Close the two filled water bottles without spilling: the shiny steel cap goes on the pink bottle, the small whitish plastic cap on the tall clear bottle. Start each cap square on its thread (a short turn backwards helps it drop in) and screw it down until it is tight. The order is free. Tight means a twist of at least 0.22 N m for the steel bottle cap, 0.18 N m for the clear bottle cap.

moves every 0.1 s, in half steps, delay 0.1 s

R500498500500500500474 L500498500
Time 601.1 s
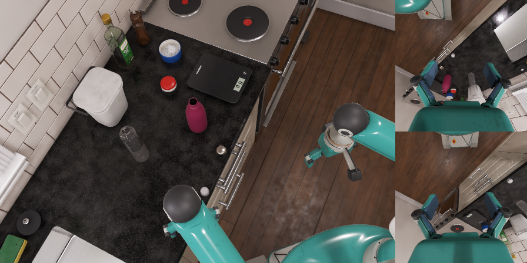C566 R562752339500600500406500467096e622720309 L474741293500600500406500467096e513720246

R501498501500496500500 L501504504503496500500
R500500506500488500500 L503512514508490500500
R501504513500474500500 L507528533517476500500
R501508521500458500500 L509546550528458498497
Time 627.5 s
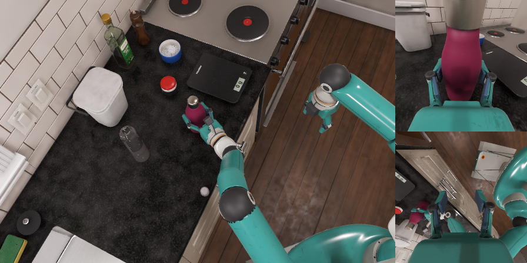C566 R562767374500600501560501420061e612731327 L466812406442514580581500559066e501753308

R514492500500406500500
R511494500500418500500
R508496500500440500500
R507496499500464500500
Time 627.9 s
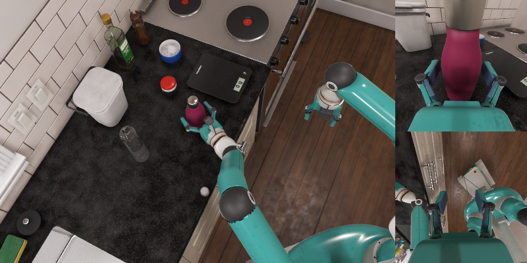C566 R565766374500600500596500473061e614730327 L466812406442514580581500559088e501753308

R504496499500482500500
hold
hold
L509498489
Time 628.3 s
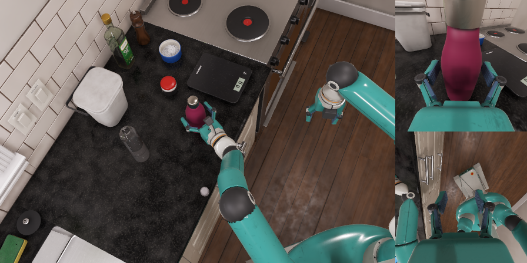C566 R566766375500600500599500485061e615730327 L466812406442514580581500559088e501753308

L519496476
L530494457
L541496438500498500500
L537502417497490494500
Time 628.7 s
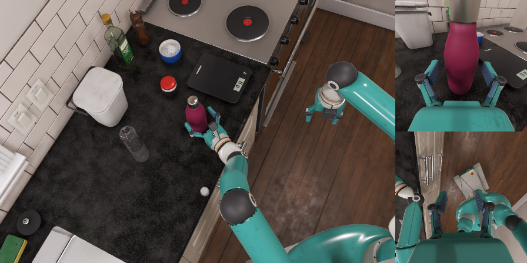C566 R566766375500600500599500485061e615730327 L471812399442515580581500559088e502750306

L524506404492480489497
L512508397489474486500
L505510393488470484495
L500512391486468483500
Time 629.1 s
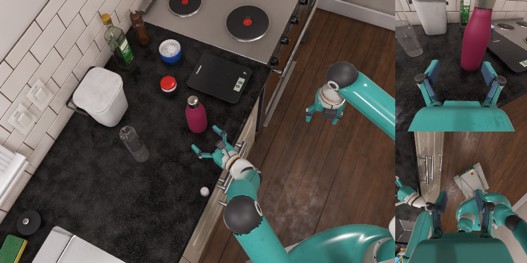C566 R566766375500600500599500484061e614730327 L475814378433524570572498570086e504741299

L500512391486468483500
L502512393486468483500
L502512393486468483497
L502512401488470484500
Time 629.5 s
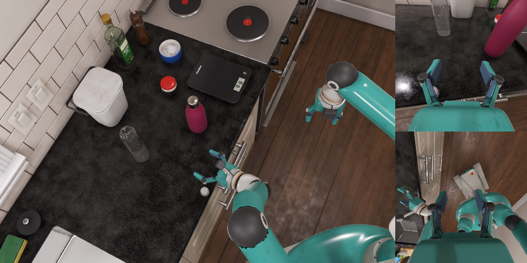C566 R566766375500600500599500484061e614730327 L475817355423539550554497584082e507734290

L501510412489472486500
L501506435492480489500
L501504460494488494500
L500500480497492497500
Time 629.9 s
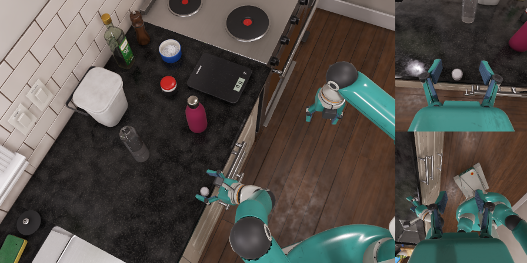C566 R566766374500600500599500484061e615730327 L475819339420549535540499592080e508730283

hold
L499498499
hold
L500498500500500500494
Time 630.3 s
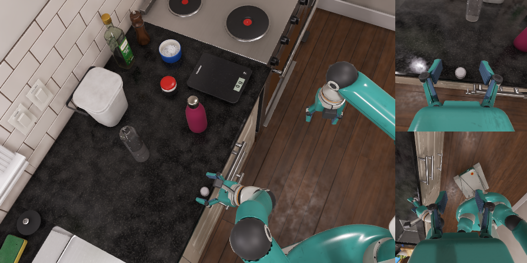C566 R566766374500600500599500484061e615730327 L475820338420550532537500593080e508729283

L500502500
L501508499500500500477
L500518497
L499526499500500500479
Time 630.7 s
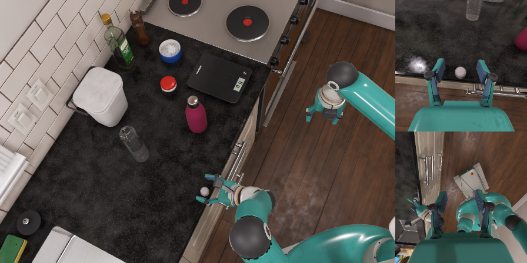C566 R566766374500600500599500484061e615730327 L475821338420550532537500593069e508730284

L500530500
L500532500
L501528499
L501522499
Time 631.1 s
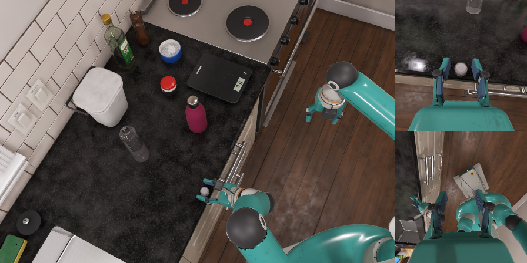C566 R566766375500600500599500484061e615730327 L475828338420550532537500593048e506734290

L501512499
hold
hold
L501496499500500500460
L500496500500500500460
